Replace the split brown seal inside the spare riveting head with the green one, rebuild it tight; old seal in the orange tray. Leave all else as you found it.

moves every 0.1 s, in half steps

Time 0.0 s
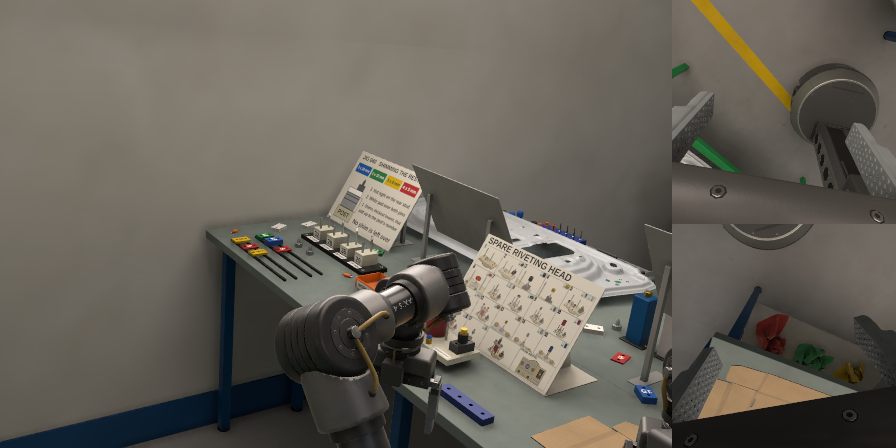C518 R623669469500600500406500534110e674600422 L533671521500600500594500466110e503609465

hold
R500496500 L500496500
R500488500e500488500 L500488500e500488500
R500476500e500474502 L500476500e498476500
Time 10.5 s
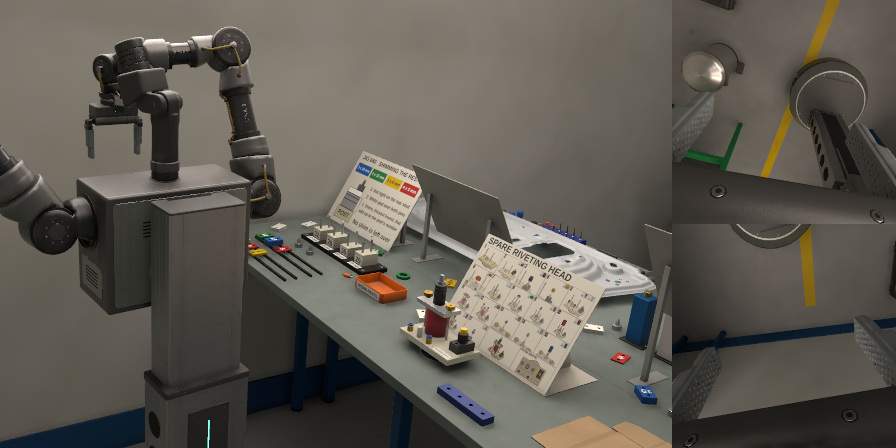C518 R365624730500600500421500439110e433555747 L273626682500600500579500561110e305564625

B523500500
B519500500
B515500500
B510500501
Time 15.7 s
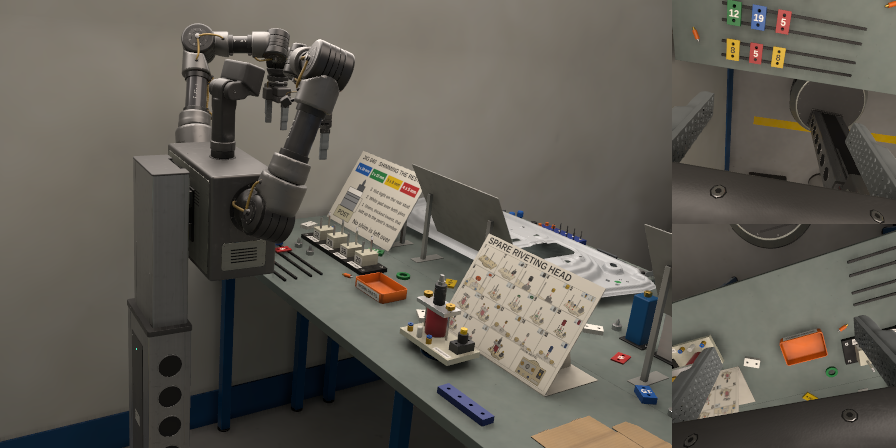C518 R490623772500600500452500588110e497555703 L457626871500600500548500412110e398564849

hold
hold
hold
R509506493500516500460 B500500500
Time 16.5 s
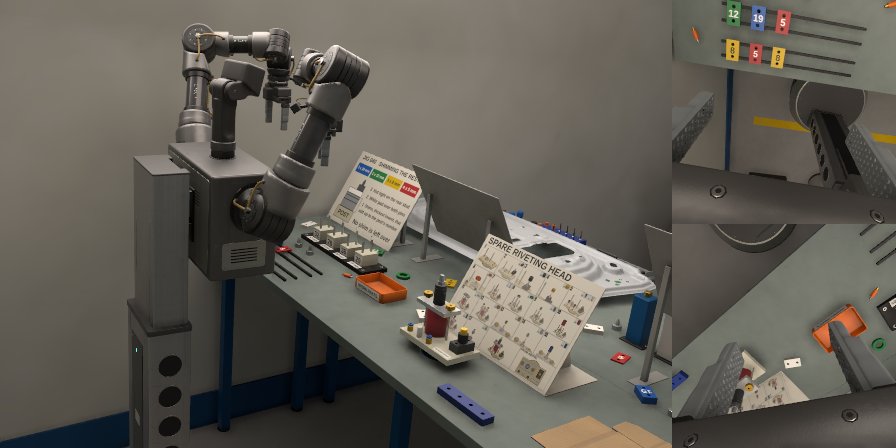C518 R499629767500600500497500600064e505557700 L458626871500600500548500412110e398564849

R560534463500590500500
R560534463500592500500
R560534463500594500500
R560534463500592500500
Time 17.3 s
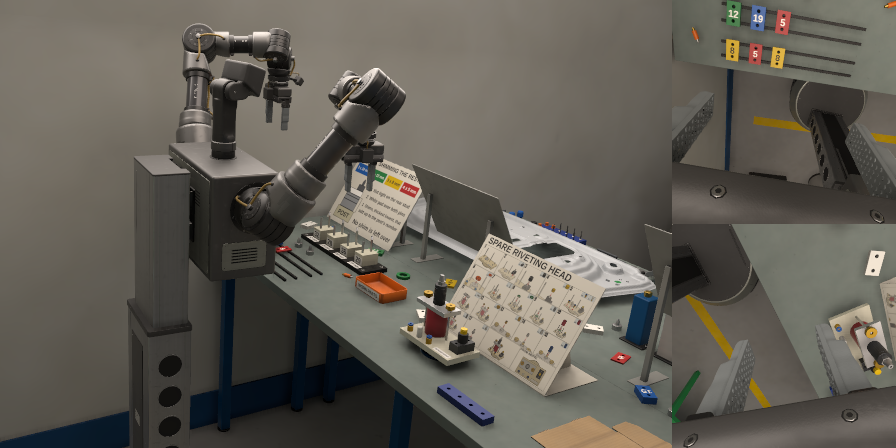C518 R524643752500600500596500528052e525567688 L458626871500600500548500412110e398564849

R558532463500590500500e531524470
R560536463500592500500e523520471
R562536464500592500500e517514472
R560534463500592500500
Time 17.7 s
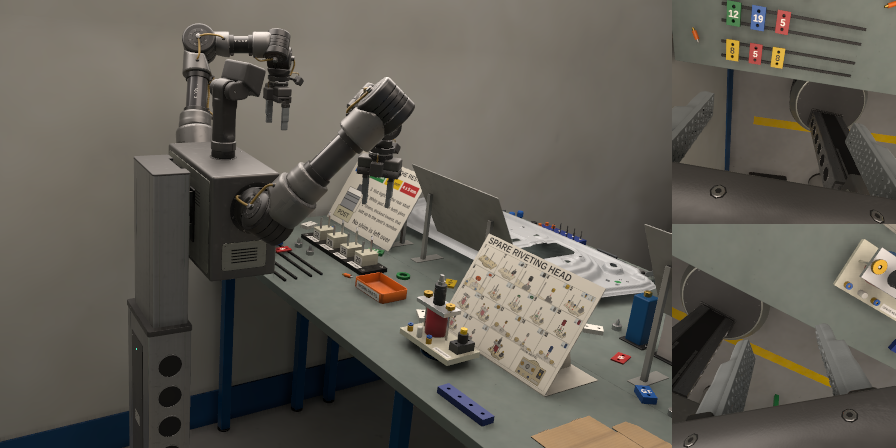C518 R537650745500600500593500464052e530571682 L458626871500600500548500412110e398564849

R560532463500594498500
R558534463500592498500
R560534465500592500500e519522476
R560534465500592500500e510514479
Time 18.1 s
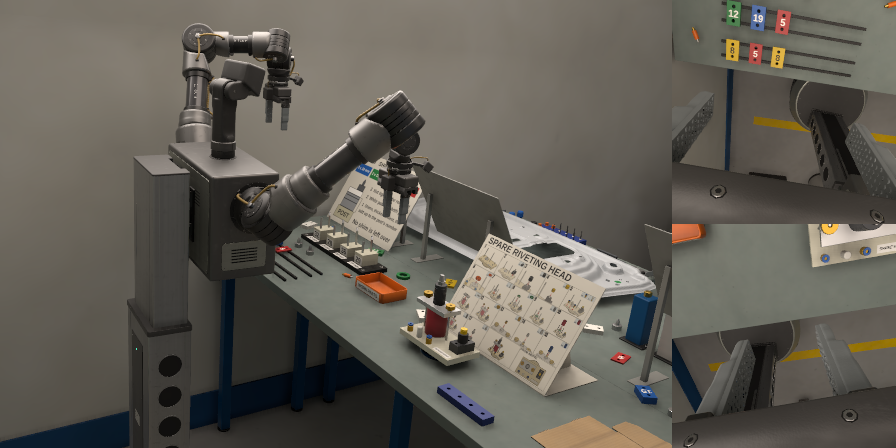C518 R549657737499600500552500414052e537577676 L458626871500600500548500412110e398564849

R560532463500592500500e514518478
R558534463500592498500e524528479
R560534463500592498500e526534479
R562536462500594500500e526536481
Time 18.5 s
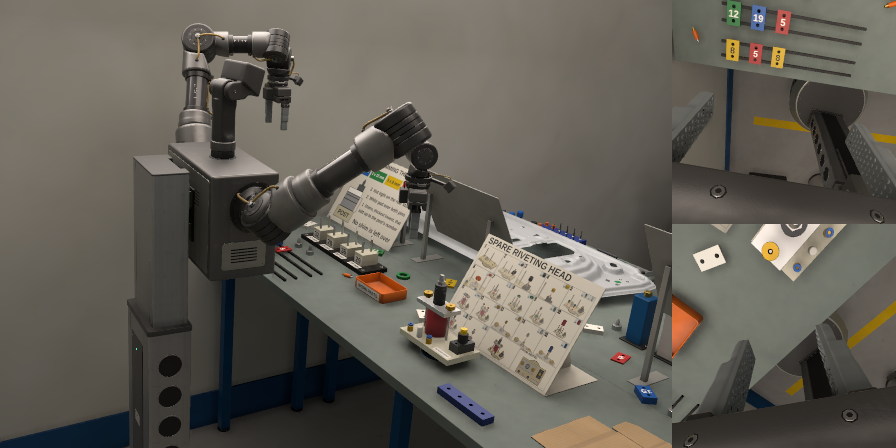C518 R561664730500600500489500401052e541583672 L458626871500600500548500412110e398564849

R560534463500592500500e524534481
R560534463500592500500e524534483
R558534465500590498500e522536485
R558534465500590498500e521536487
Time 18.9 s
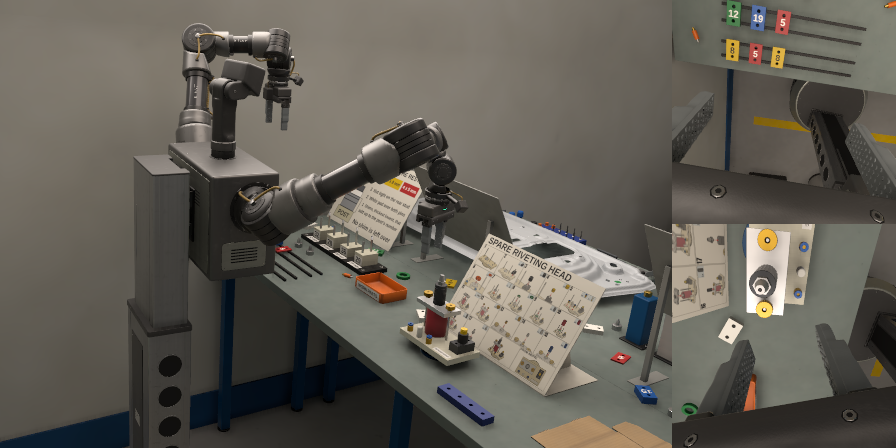C518 R574671723500600500431500428052e545590668 L458626871500600500548500412110e398563849

R554532465500586500500e519534490
R545526472500570500500e515526492
R530518480500548500500
R515508490500524498500
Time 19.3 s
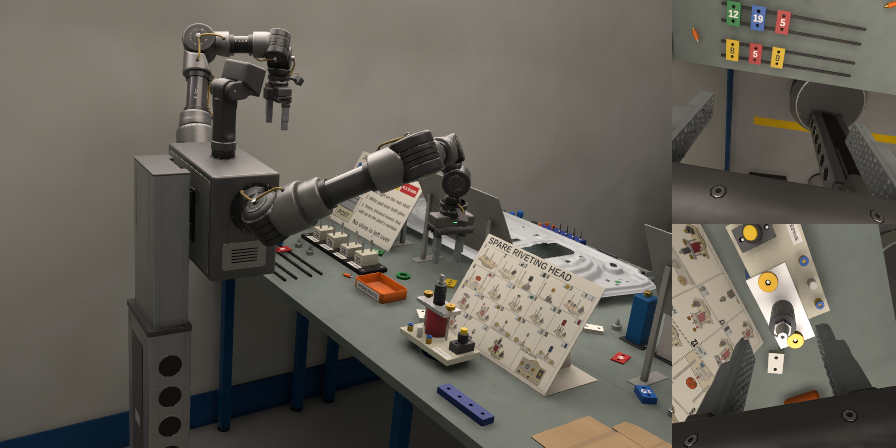C518 R582676717500600500406500465052e549596666 L458626871500600500548500412110e398563849

R504500498500508498500
R500498500
hold
hold
R498510516
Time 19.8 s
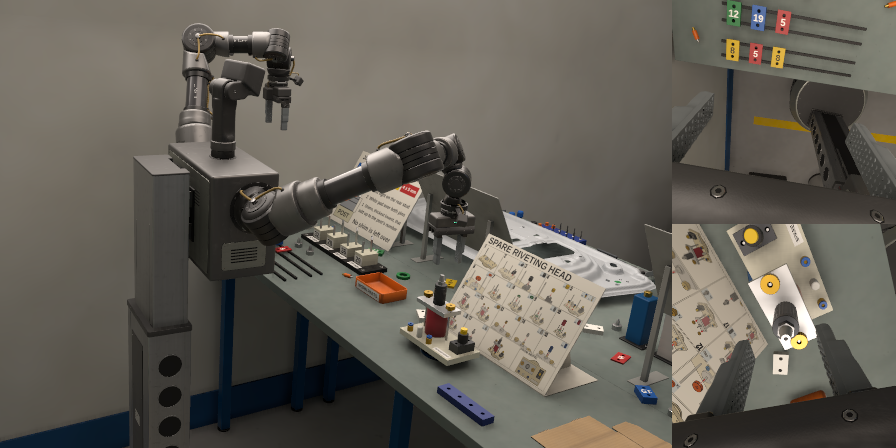C518 R582676717500600500406500466052e549596666 L458626871500600500548500412110e398563849

R494520531
R493536527
R496550515
R500558504
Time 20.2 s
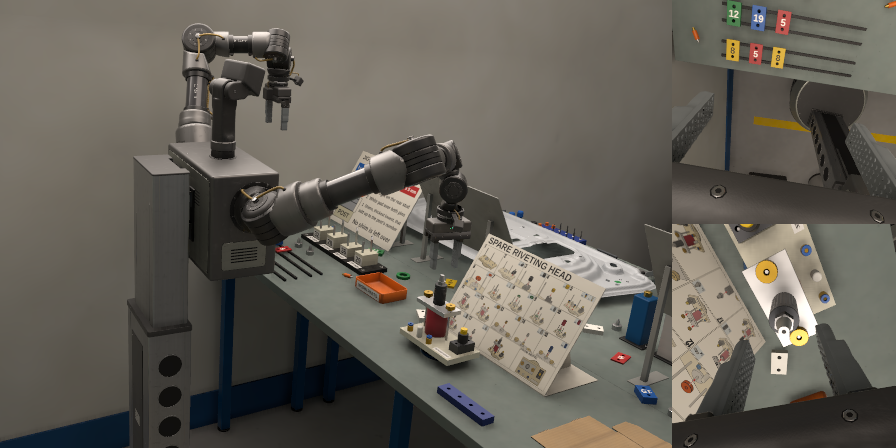C518 R581681722500600500406500466052e551599669 L458626871500600500548500412110e398563849

R500560500
R500558498
R500558498e512528503
R500552500
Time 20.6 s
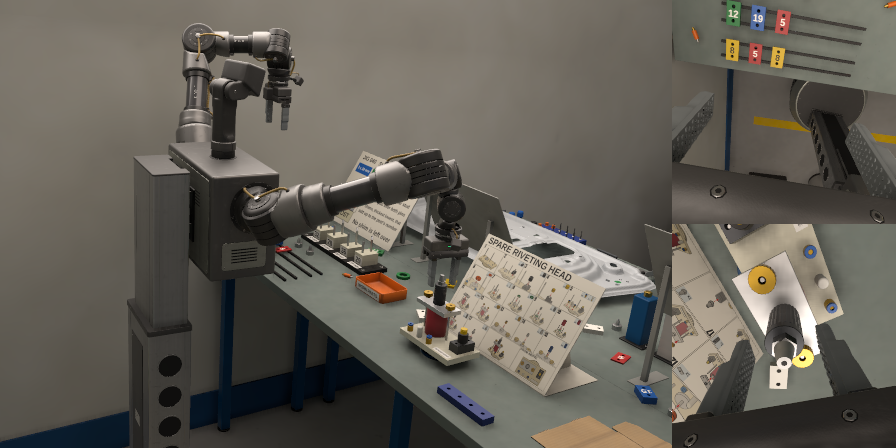C518 R581693722500600500406500466052e555606670 L458626870500600500548500412110e398564849

R498542502
R500524500
R500508500
hold
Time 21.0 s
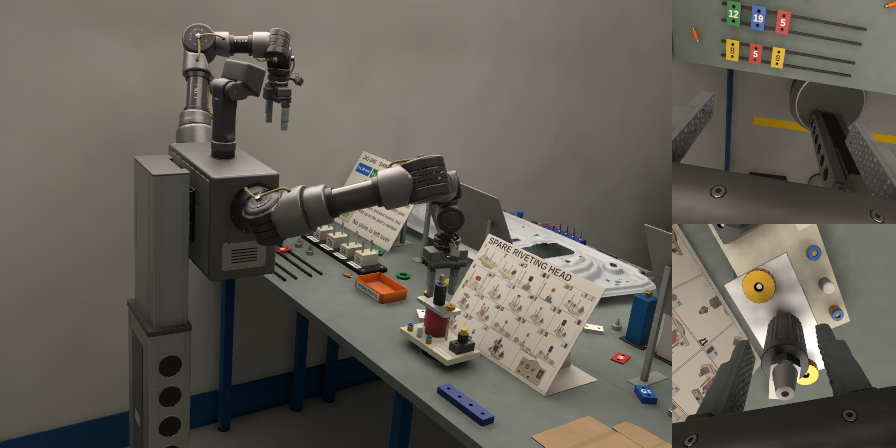C518 R581701722500600500406500466052e556609670 L458626871500600500548500412110e398564849

R498500500500500500470
hold
hold
hold
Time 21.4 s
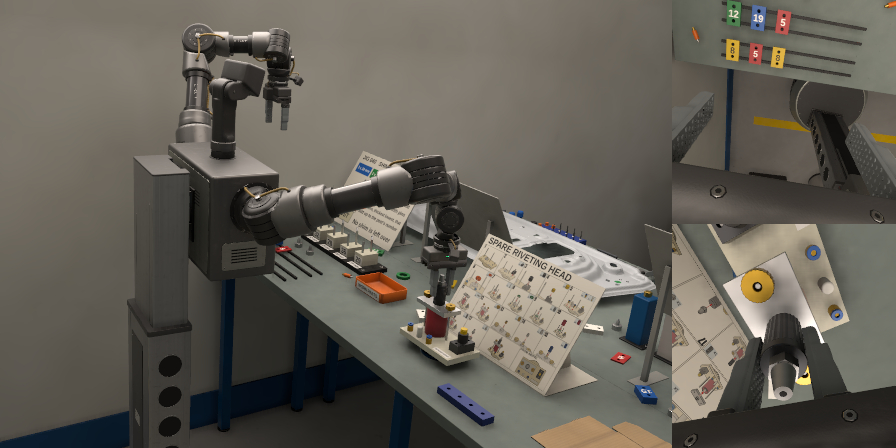C518 R581701722500600500406500466031e556609670 L458626871500600500548500412110e398564849

hold
hold
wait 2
R500500500500450500500
R500500500500402500500e500500500
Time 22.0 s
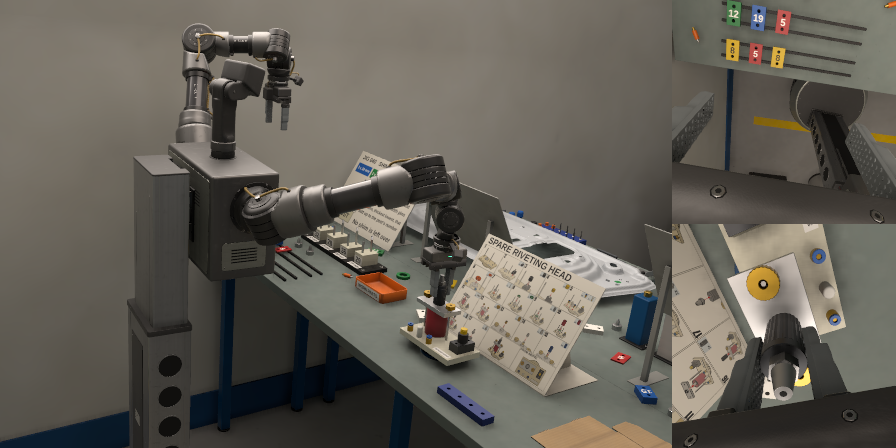C518 R581701722500600500415500447031e556609670 L458626871500600500548500412110e398564849

R502500500500376500500
R502500500500376500500
R502500500500374500500e500500500
R502500500500376500500
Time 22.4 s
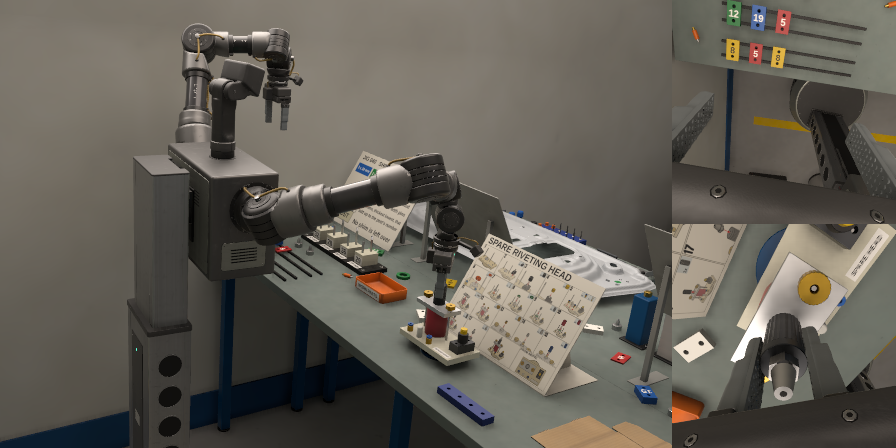C518 R581701722500600500475500403031e556609670 L457626871500600500548500412110e398564849

R502500500500374500500e502506500
R502500500500376500500
R502500500500374500500
R502500500500376500500e502502500
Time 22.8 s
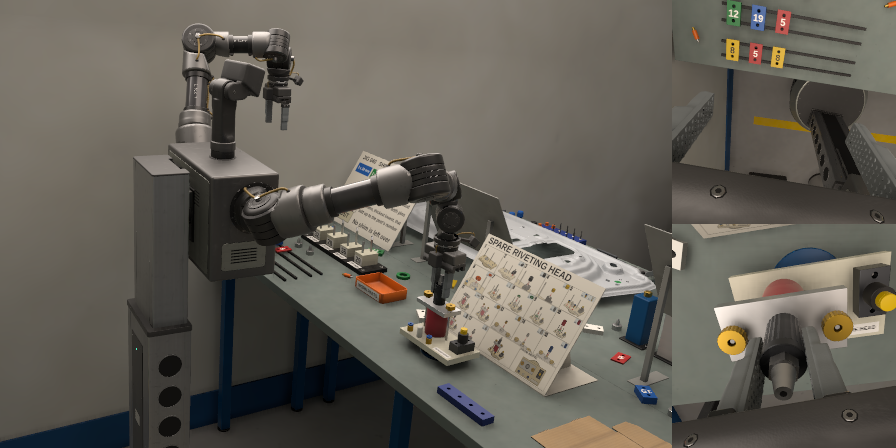C518 R581701722500600500568500427031e556608670 L458626871500600500548500412110e398564849

R502500502500376500500
R502500502500376500500
R500500502500376500500e500502500
R500500502500376500500
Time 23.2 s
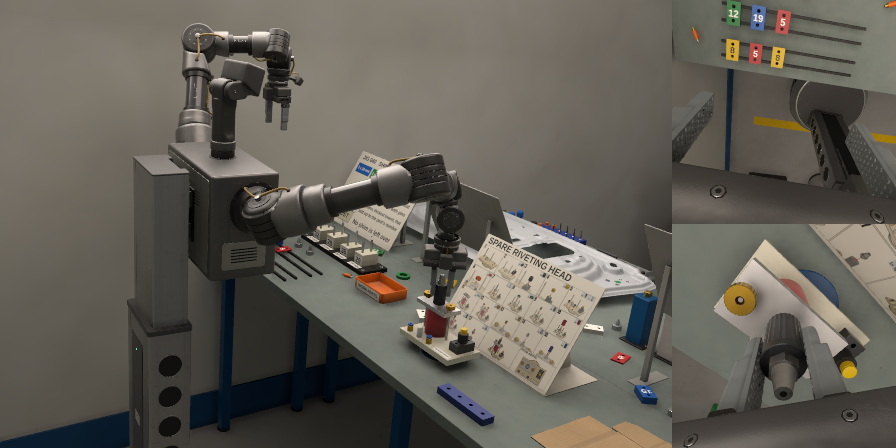C518 R581700722500600500600500495031e556608671 L458626871500600500548500412110e398563849

R500500502500376500500e500502498
R500500502500376500500e500500498
R500500502500376500500
R500500502500384500511
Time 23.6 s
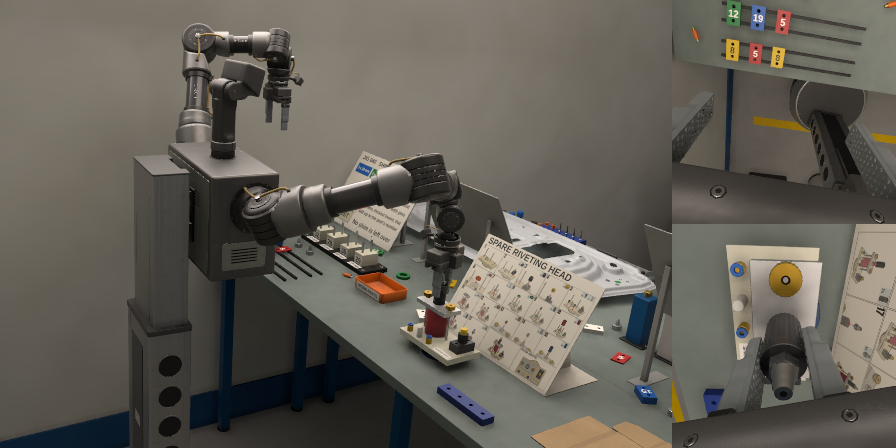C518 R581700722500600500559500580031e556608671 L458626871500600500548500412110e398564849

R500500502500424500500
R498500502500470500500
hold
hold
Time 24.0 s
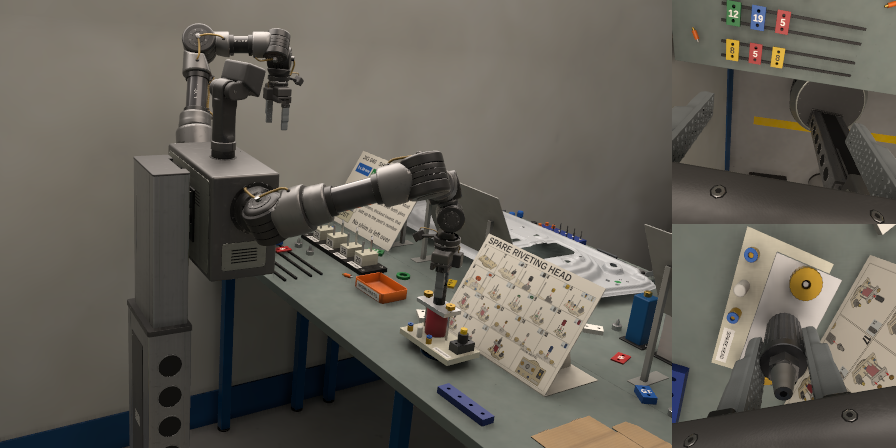C518 R581700722500600500539500592031e555607671 L458626871500600500548500412110e398564849

hold
R500500500
hold
R500500498500508500500
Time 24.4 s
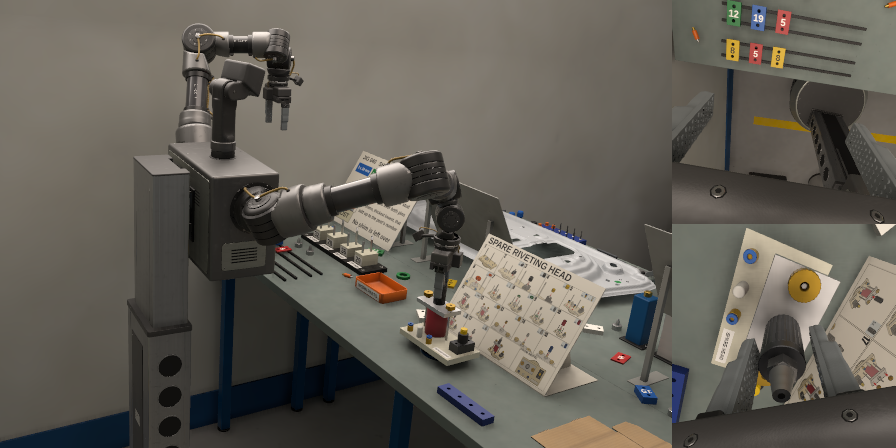C518 R581700722500600500539500592042e555607671 L458626871500600500548500412110e398564849

R500500498500546500500
R500500500500590500500
R500500500500614500500
R500500500500618500500
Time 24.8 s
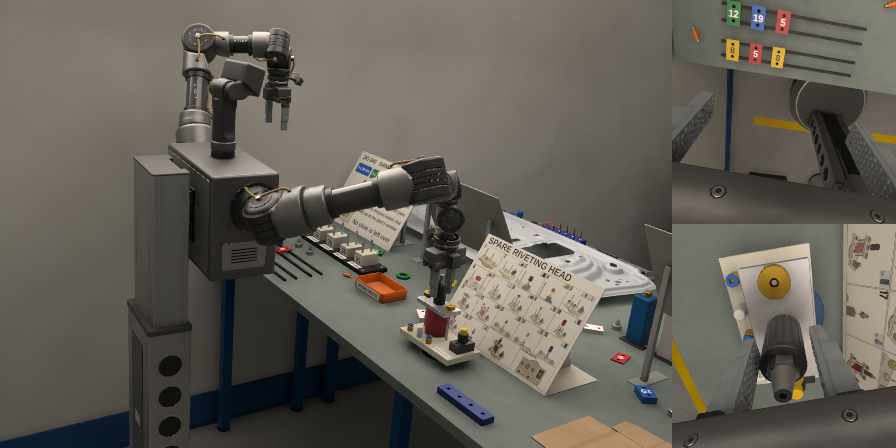C518 R581700722500600500586500551042e556610670 L458626871500600500548500412110e398564849

R500500500500618500500
R500500500500620500500e503512494
R500500500500618500500
R500498500500620498500e502506496
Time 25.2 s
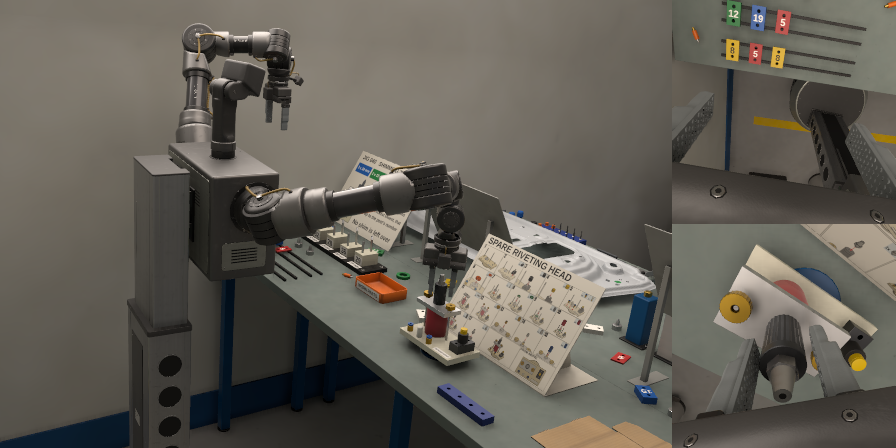C518 R581700722500600500595500470042e557613669 L458626871500600500548500412110e398564849

R498500500500620500500e498496500
R498500500500620500500
R500500500500618500500e502504498
R500500500500620500500e500496500
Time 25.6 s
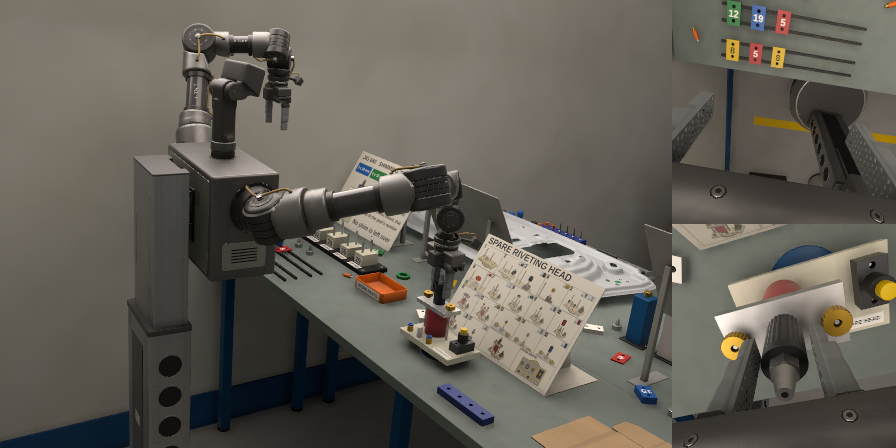C518 R581700722500600500541500409042e557614669 L458626871500600500548500412110e398564849

R500500500500620500500
R500500500500620500500e500504500
R500500500500620500500e498496502
R500500500500620500500
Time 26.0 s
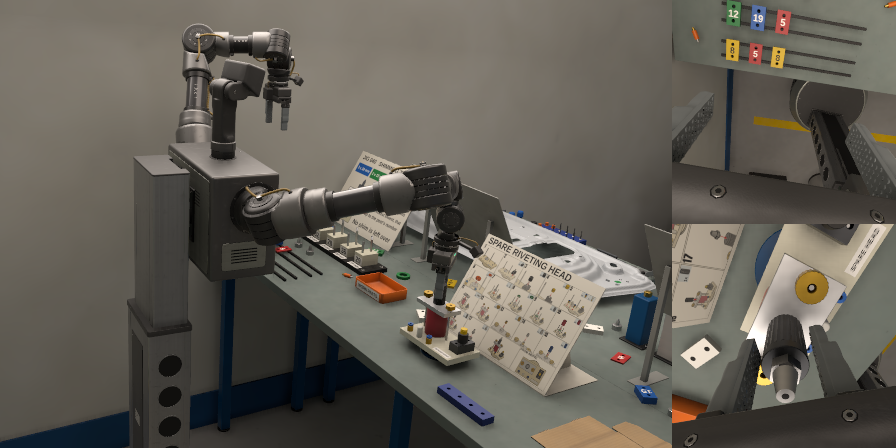C518 R581701722500600500458500409042e557613669 L458626871500600500548500412110e398564849

R498498498500620500500e502504500
R500500498500618500500e498494502
R500500500500618500500
R500500500500620500500
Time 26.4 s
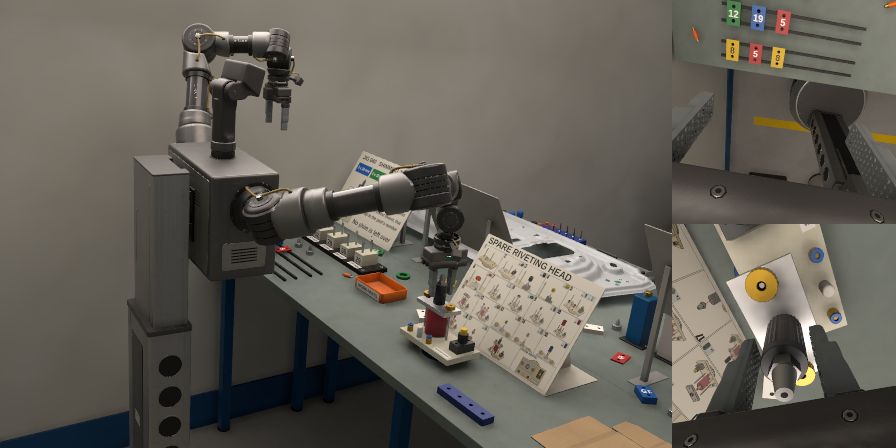C518 R581700722500600500408500460042e557613669 L458626871500600500548500412110e398564849

R500500500500620500500e500500502
R500500500500620500500e498492504
R500498500500620500500
R498500500500620500500e500500500
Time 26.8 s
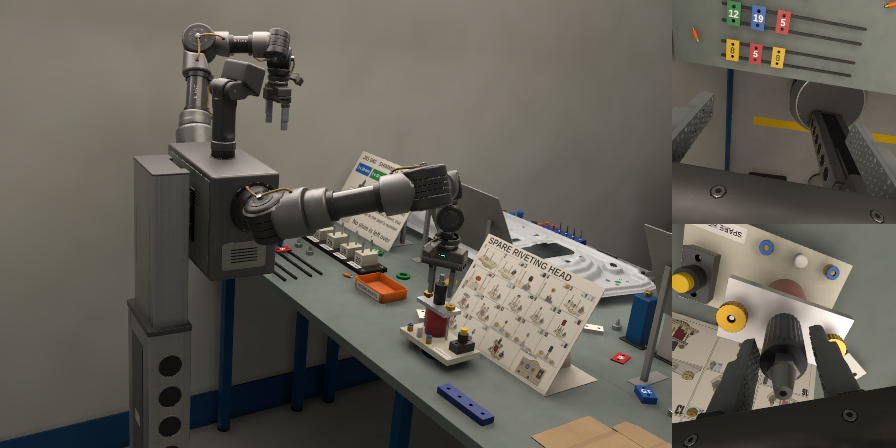C518 R581700722500600500415500552042e557613669 L458626871500600500548500412110e398563849

R500500500500620500500e498496502
R500498500500612500483
R500500500500574500500
R500502500502530500500
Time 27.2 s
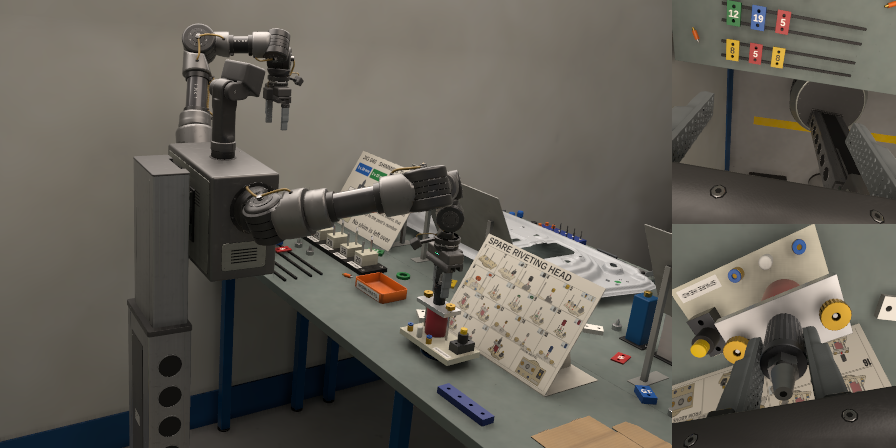C518 R581700722500600499461501592031e557614669 L458626871500600500548500412110e398564849

R500500500
hold
hold
R500500500500452500500e497486504
R500500500500406500500
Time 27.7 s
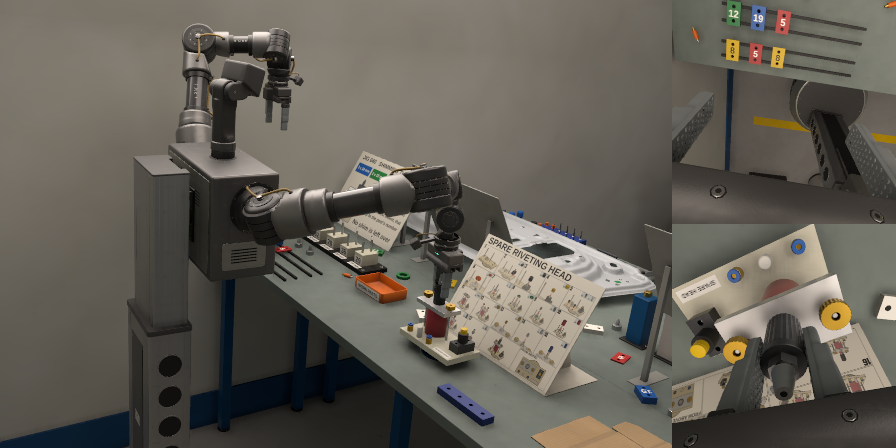C518 R581700722500600500454500589031e557613669 L458626871500600500548500412110e398564849

R500500500500382500500
R500500500500382500500
R500500500500382500500e495482509
R500500500500380500500
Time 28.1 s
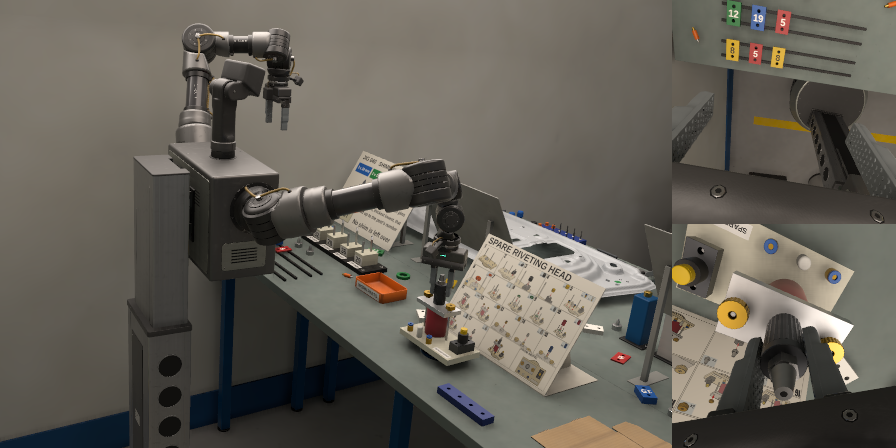C518 R581700722500600500403500525031e556610670 L458626871500600500548500412110e398564849

R500500500500380500500
R500500500500382500500e500500502
R500500500500380500500
R500500500500382500500e500502502
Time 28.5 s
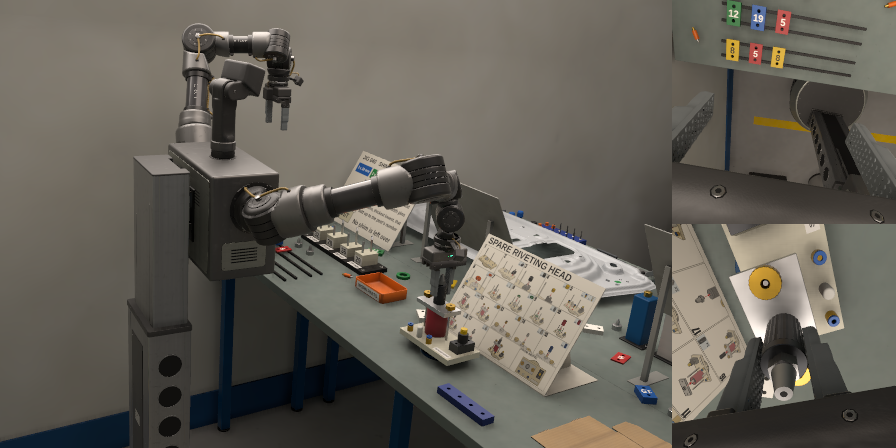C518 R581700722500600500417500445031e556609670 L458626871500600500548500412110e398564849

R500500500500380500500
R500500500500382500500
R500500500500382500500e502502500
R500500500500380500500
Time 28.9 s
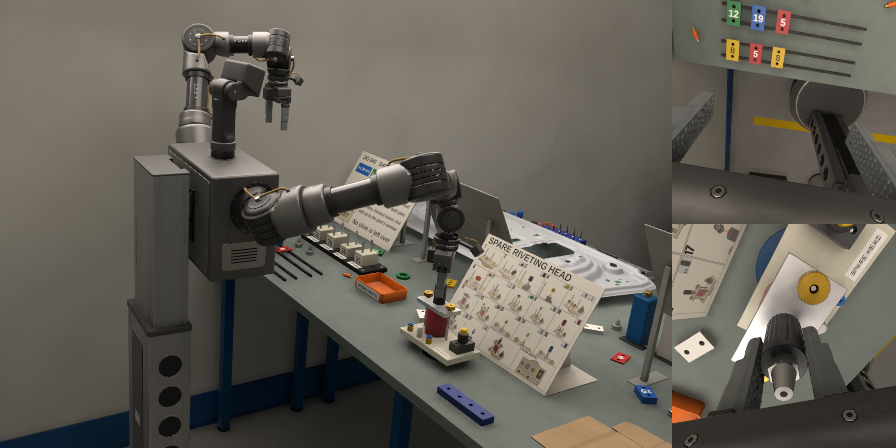C518 R581700722500600500475500403031e556608670 L458626871500600500548500412110e398564849

R502500500500380500500
R500500500500380500500e502506500
R500500500500382500500
R500500500500382500500
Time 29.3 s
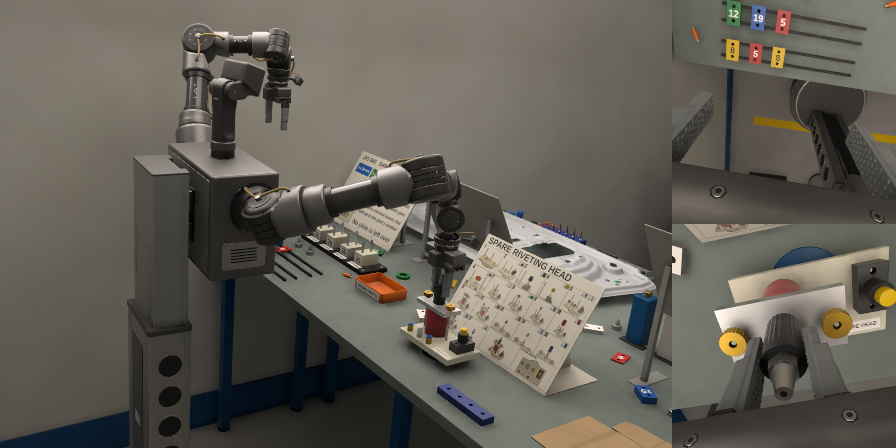C518 R581700722500600500564500423031e556609670 L458626871500600500548500412110e398564849

R500500500500382500500e500502500
R500500500500382500500
R500500502500380500500
R500500502500380500500e502502500
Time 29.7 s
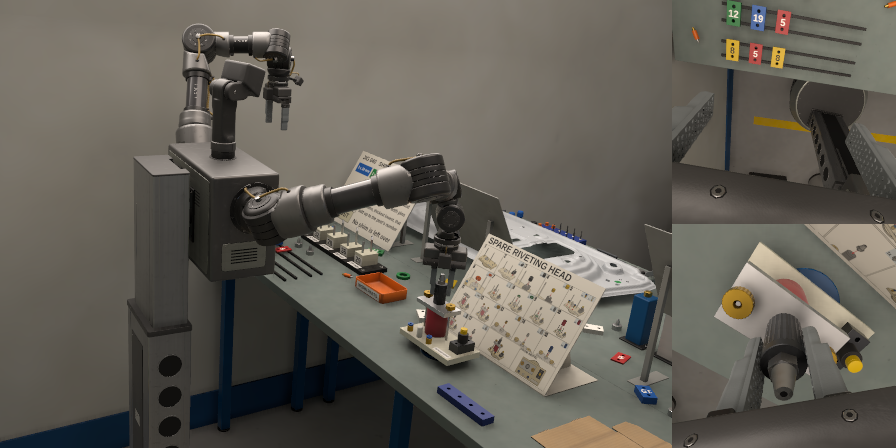C518 R581700722500600500599500486031e555608671 L458626871500600500548500412110e398564849

R500500502500380500500
R500500502500380500500
R500500500500380500500e500500498
R500500500500388500511
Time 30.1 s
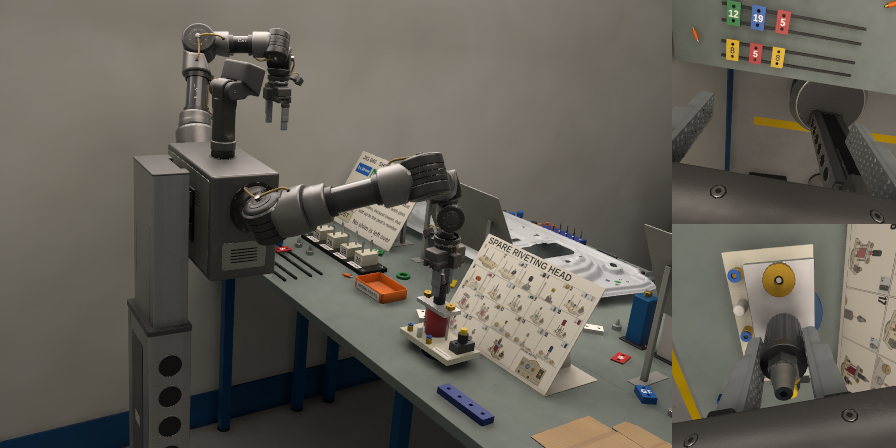C518 R581700722500600500576500565031e556608671 L458626871500600500548500412110e398563849

R500500500500430500500
R500500500500472500500
hold
R500500500500508500500
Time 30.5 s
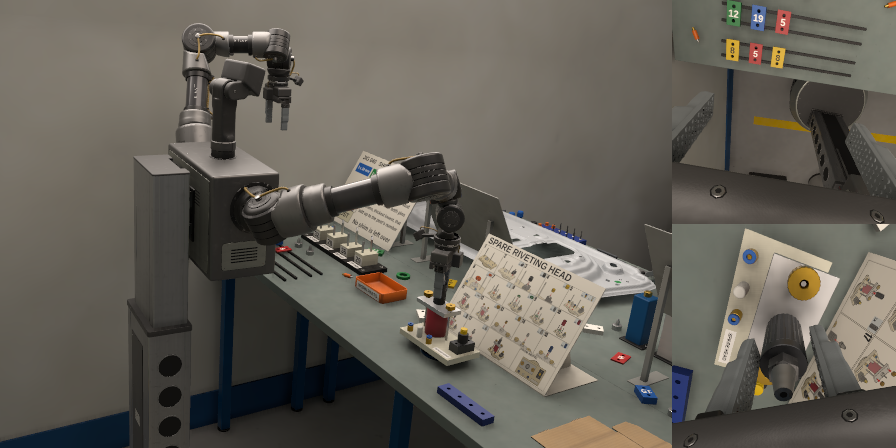C518 R581700722500600500542500591042e556608671 L458626871500600500548500412110e398563849

R500500500500548500500
R500500500500590500500
R500500500500614500500
R500500500500620500500
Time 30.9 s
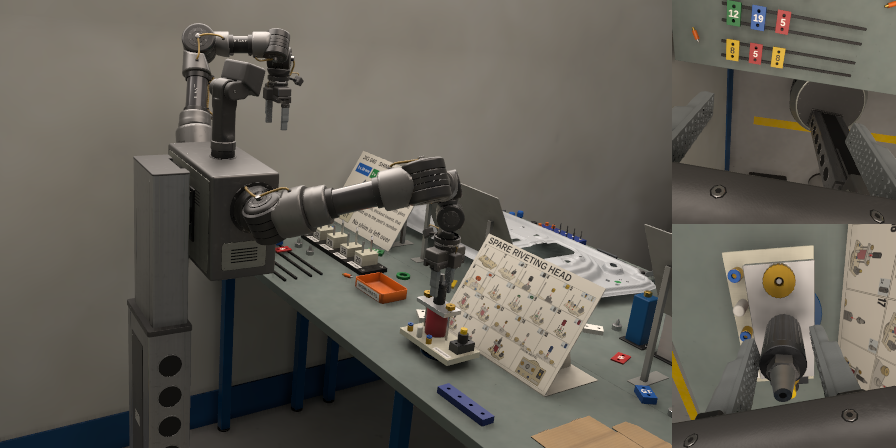C518 R581700722500600500582500558042e556611670 L458626871500600500548500412110e398563849

R500500500500622500500
R500500500500620500500e503514494
R500500500500618500500e498496498
R498500500500618500500
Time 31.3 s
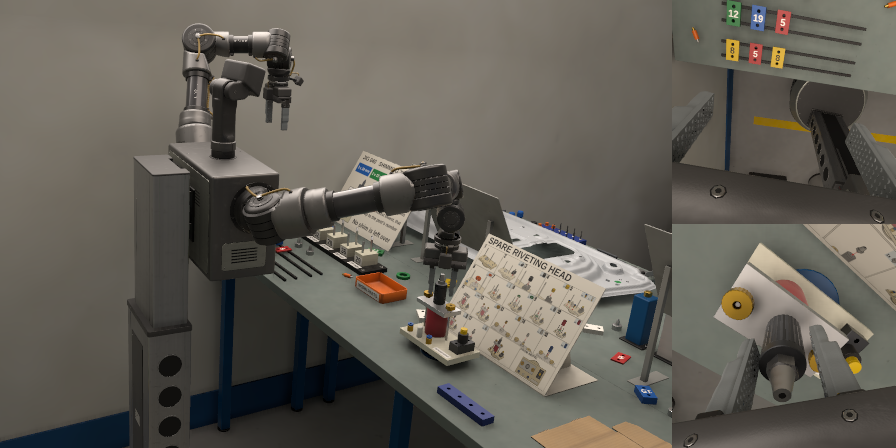C518 R581700722500600500599500487042e557613669 L458626871500600500548500412110e398564849

R498500500500620500500e500502498
R500500500500620500500e500498500
R500500500500618500500e498494502
R500500500500620500500
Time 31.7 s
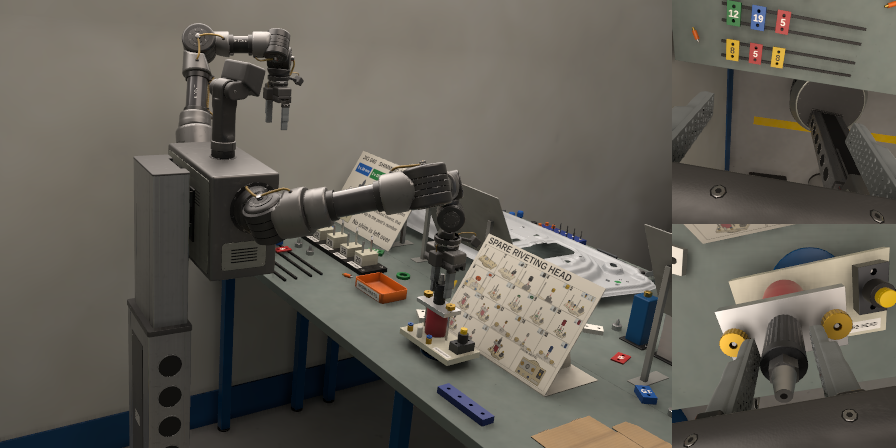C518 R581700722500600500547500412042e557612669 L458626871500600500548500412110e398563849

R500500500500620500500e500502500
R500498500500620500500e498494502
R500500500498620500500
R498500500500618500500e502504500
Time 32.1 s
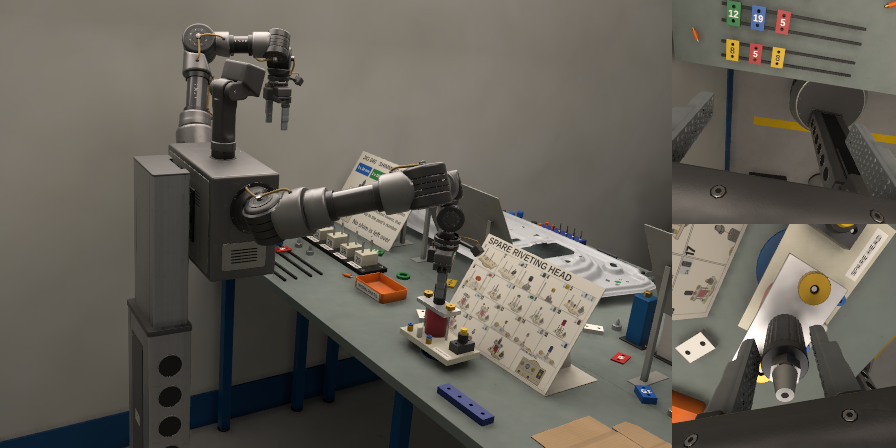C518 R581700722500600500465500406042e557613669 L458626871500600500548500412110e398564849

R500500498500618500500e500498500
R500500498500620500500
R500500500500620500500e502506500
R500500500500620500500e498494504
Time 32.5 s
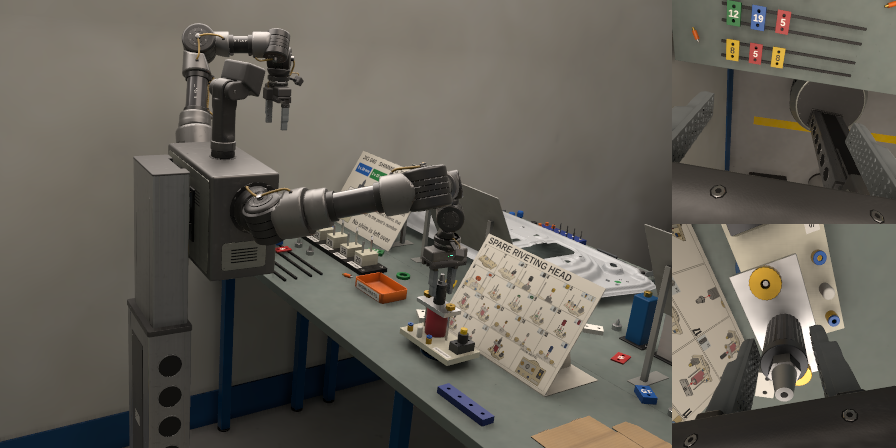C518 R581700722500600500407500464042e557614668 L458626871500600500548500412110e398563849

R500500500500620500500
R498500500500620500500e502506500
R500500500500620500500e498496502
R500500500500620500500
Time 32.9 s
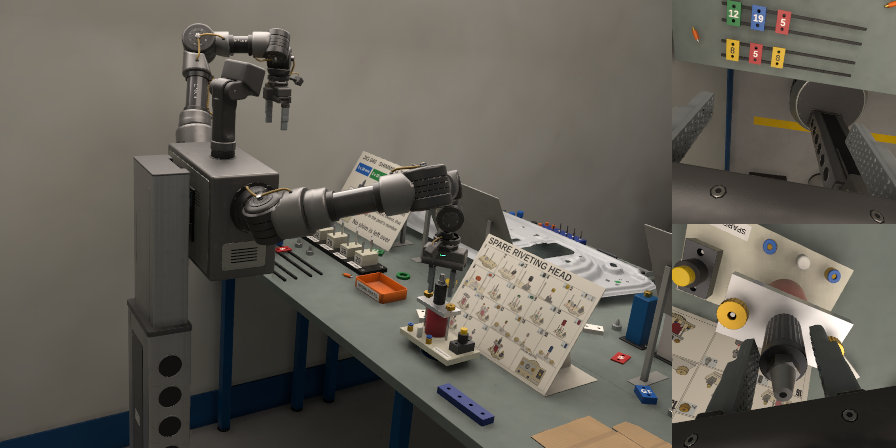C518 R581700722500600500411500546042e557613669 L458626871500600500548500412110e398564849

R500498500500618500500e502504498
R500498500500612500482
R500500500500574500500
hold
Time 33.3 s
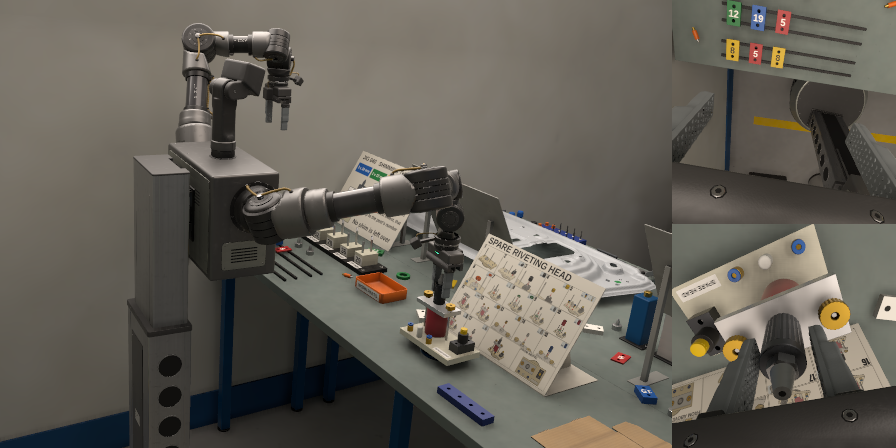C518 R581700722500600500461500592041e558615669 L458626871500600500548500412110e398563849

hold
hold
hold
R500500500500454500500
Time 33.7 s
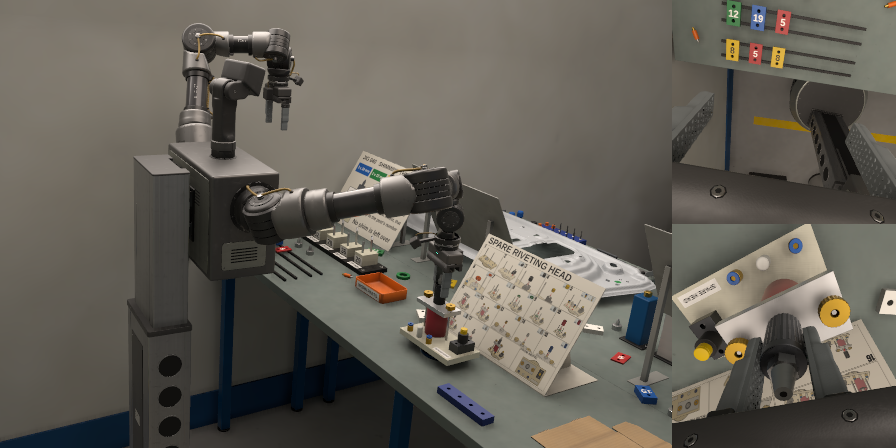C518 R581700722500600500464500593031e558615669 L458626871500600500548500412110e398563849

R500500500500406500504e494484503
R500500500500382500500
R500500500500382500500
R500500500500380500500e495482505
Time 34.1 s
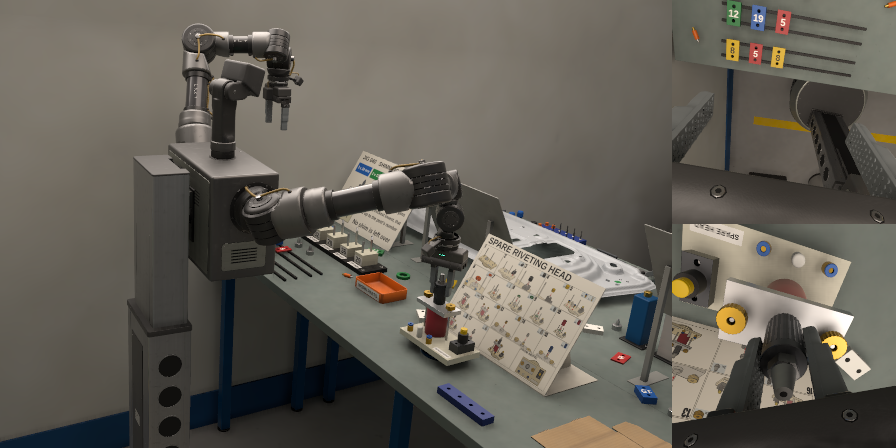C518 R581700722500600500407500538032e557612669 L458626871500600500548500412110e398564849

R500500500500380500500
R500500500500380500500
R500500500500382500500
R500500500500382500500
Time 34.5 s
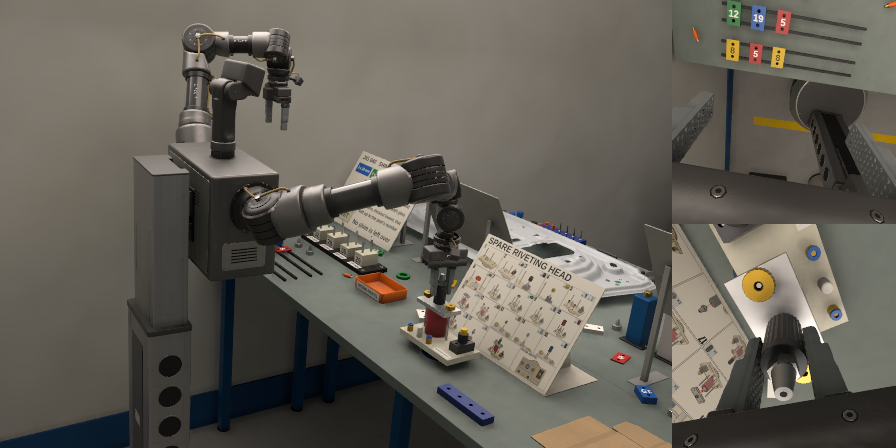C518 R581700722500600500410500456032e556609670 L458626871500600500548500412110e398564849

R500500500500382500500
R500500500500382500500e500500502
R502500500500382500500e504510498
R502500500500382500500
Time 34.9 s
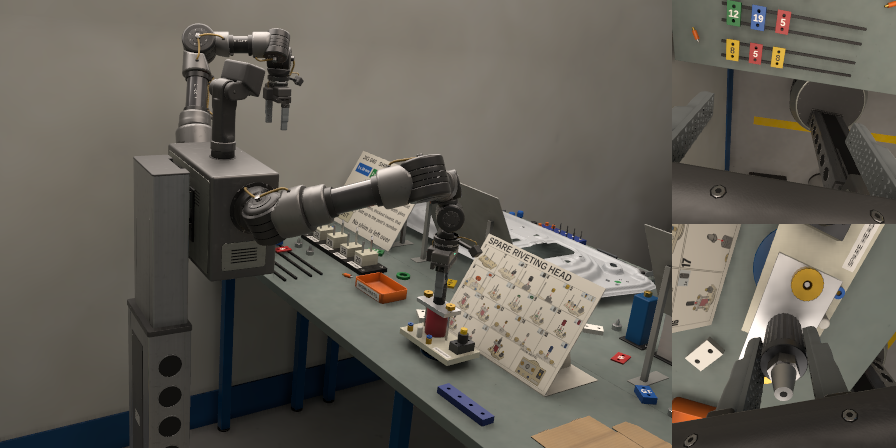C518 R581700722500600500474500404032e556609670 L458626871500600500548500412110e398564849

R502500500500380500500e500500502
R502500500500380500500
R502500500500382500500
R502500500500380500500e502504500
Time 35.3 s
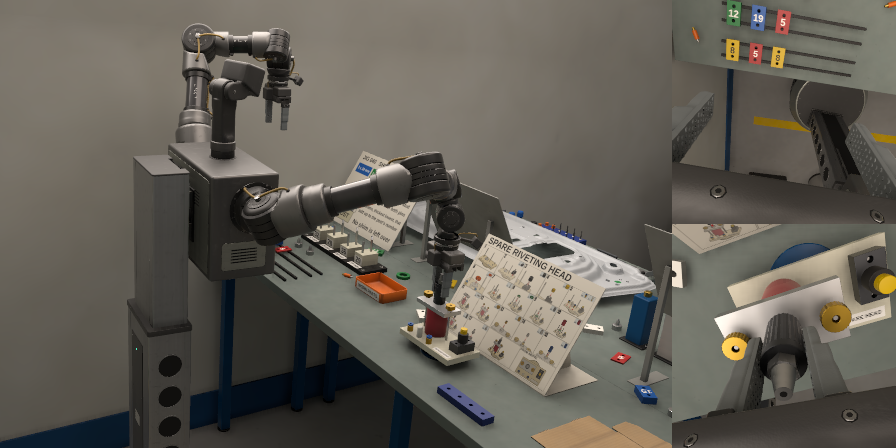C518 R581700722500600500554500416032e555608670 L458626871500600500548500412110e398564849

R502500500500382500500
R502500502500380500500
R500500502500380500500e500502500
R500500502500380500500
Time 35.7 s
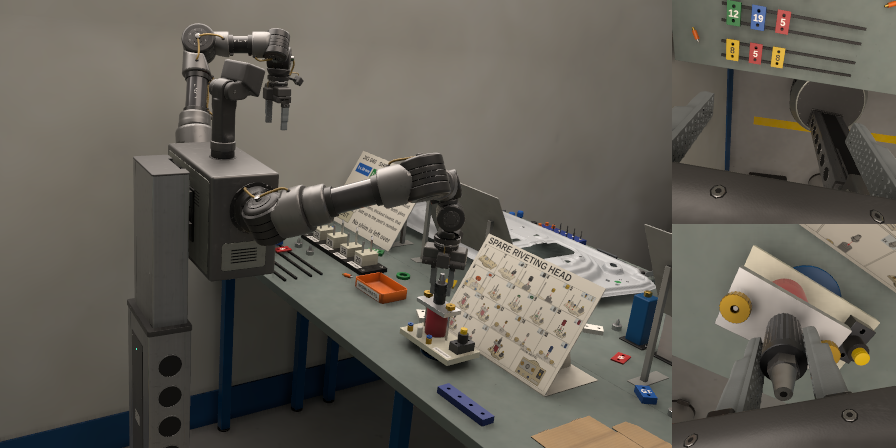C518 R581700722500600500597500475032e556608670 L458626871500600500548500412110e398564849

R500500502500380500500
R500500502500380500500e502504498
R500500502500382500500
R500500502500380500500
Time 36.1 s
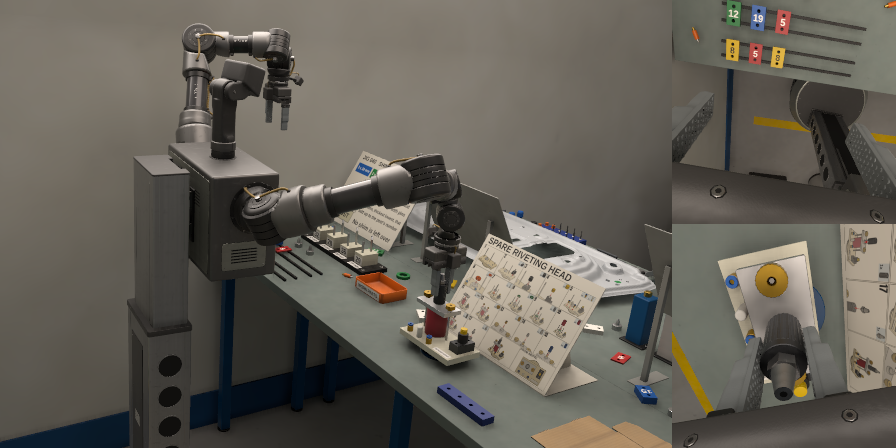C518 R581700722500600500583500556032e556609670 L458626871500600500548500412110e398564849

R500500502500388500510
R500500500500428500500
R500500500500472500500
R500500500
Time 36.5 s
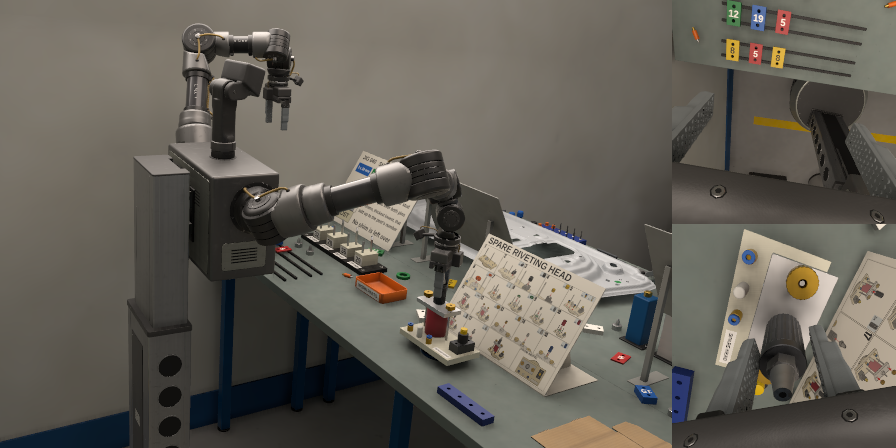C518 R581700722500600500543500590042e555607671 L458626871500600500548500412110e398564849

R500500500500508500500
R500500500500548500500
R500500498500590500500
R500500500500614500500
